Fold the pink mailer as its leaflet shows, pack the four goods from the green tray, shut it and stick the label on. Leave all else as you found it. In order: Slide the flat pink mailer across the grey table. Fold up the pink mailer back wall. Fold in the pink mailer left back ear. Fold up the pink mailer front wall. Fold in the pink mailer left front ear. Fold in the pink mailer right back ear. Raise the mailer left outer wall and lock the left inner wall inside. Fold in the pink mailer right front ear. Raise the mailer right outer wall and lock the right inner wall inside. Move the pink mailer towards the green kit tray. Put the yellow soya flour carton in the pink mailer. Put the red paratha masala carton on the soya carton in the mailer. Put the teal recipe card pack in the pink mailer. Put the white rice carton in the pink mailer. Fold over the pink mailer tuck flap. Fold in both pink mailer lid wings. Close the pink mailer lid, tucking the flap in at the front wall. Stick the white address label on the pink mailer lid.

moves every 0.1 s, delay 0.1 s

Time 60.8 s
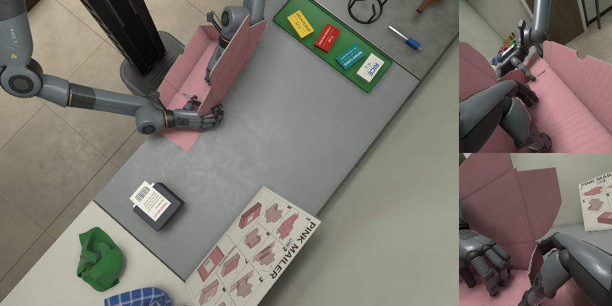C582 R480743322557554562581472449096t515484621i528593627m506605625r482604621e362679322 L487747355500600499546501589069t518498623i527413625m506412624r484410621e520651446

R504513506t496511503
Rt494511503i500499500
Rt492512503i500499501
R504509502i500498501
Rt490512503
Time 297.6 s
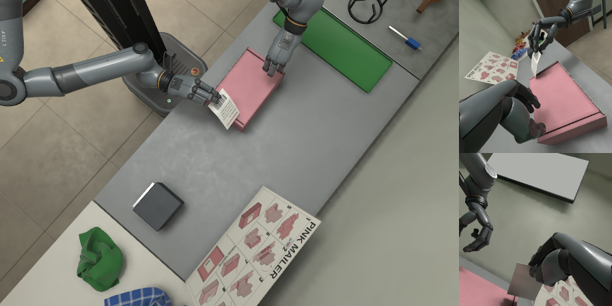C582 R489708319580551470542415467000t516543622i524553625m506557624r486542556e360669313 L533715350500600500546500589031t517477623i526430624m506429625r487460567e526636450

R533499540t501506498
R531500537e533521512
R519499523
R506500508
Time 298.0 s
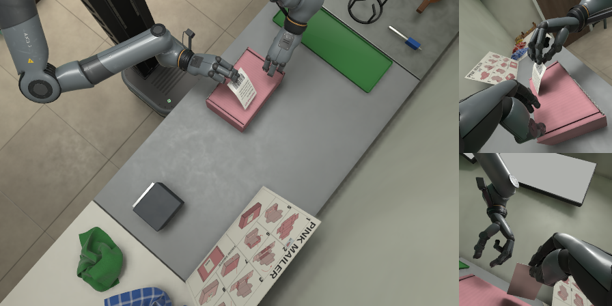C582 R503708335580551470542415467000t516542622i524553625m506558624r486542556e374680319 L533715350500600500546500589031t517477623i526430624m506429625r487460567e526636450

hold
hold
hold
hold
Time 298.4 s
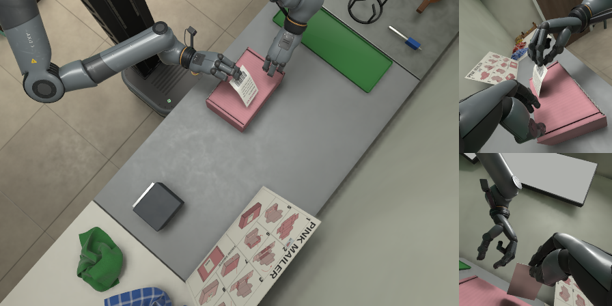C582 R503708335580551470542415467000t516542622i524553625m506558624r486542556e376681320 L533715350500600500546500589031t517477623i526430624m506429625r487460567e526636451

R500501498504501497500
R500502496508502494500
R500502495509503492500
R501502495509503493500
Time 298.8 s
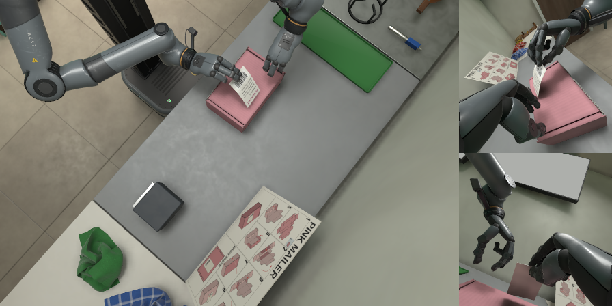C582 R503708334583549472536416460000t516542622i524553625m506558624r486542556e375682321 L534715350500600500546500589031t517477623i526430624m506429625r487460567e526636451

R501507497506501496500
R500512499
R497513502
R494512505
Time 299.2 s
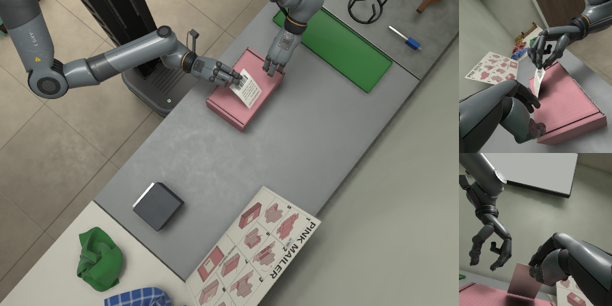C582 R503712333585546474531417454000t516542622i524553625m506558624r486542556e375684324 L533715350500600500546500589031t517477623i526430624m506429625r487460567e526636450

R493512505
R493512505
R494512504
R495513504
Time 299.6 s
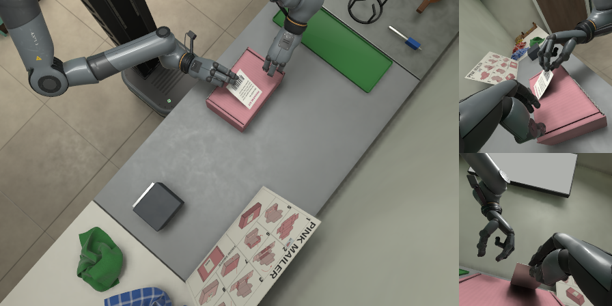C582 R501716335585546474531417454000t516542622i524553625m506558624r486542556e374686326 L533715350500600500546500589031t517477623i526430624m506429625r487460567e526636450

R496513504
R496513503
hold
R499502501
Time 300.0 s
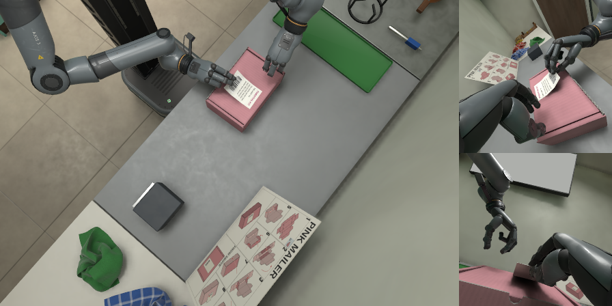C582 R499723337585546474531417454000t516542622i524553625m506558624r486542556e374688328 L533715350500600500546500589031t517477623i526430624m506429625r487460567e526636451

R500500500
hold
hold
hold
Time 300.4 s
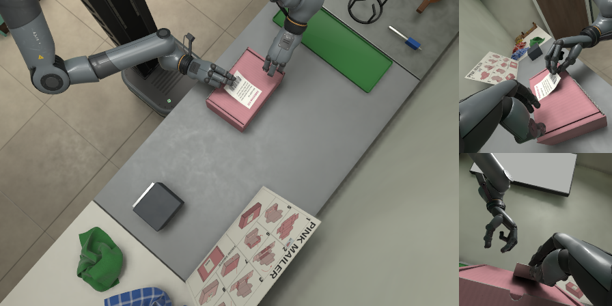C582 R499723337585546474531417454000t516542622i524553625m506558624r486542556e374688328 L533715350500600500546500589031t517477623i526430624m506429625r487460567e526636451

L491501490
L483503479
L480504474
L480504474
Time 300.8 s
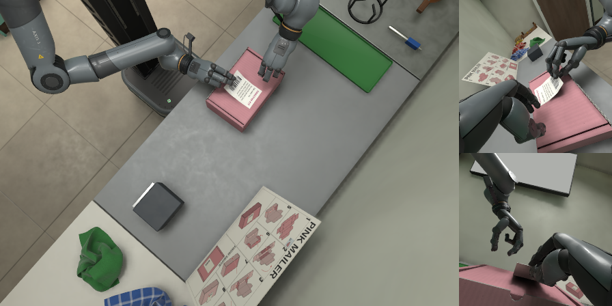C582 R499723337585546474531417454000t516542622i524553625m506558624r486542556e374688328 L530716346500600500546500589031t517477623i526430624m506429625r487460567e526637447

L481504476
L481506477500501500500
L483509479
L485513481e494505479
